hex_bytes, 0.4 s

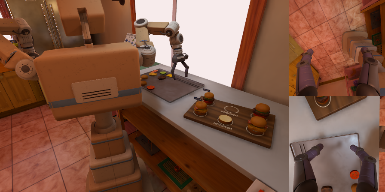R 218 426 1010, 12 96 -25, -90 0 -44, 73, tips 0 -45 146, 0 44 147. L -706 362 994, 0 100 0, 97 0 26, 126, tips 0 75 146, 0 -74 147. Base. Camera 572, -3 49 87, 100 5 0

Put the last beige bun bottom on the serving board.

37491378D7C87B68E86AC8008008008008008007FE7FB801800800800000800800800800800800800800800
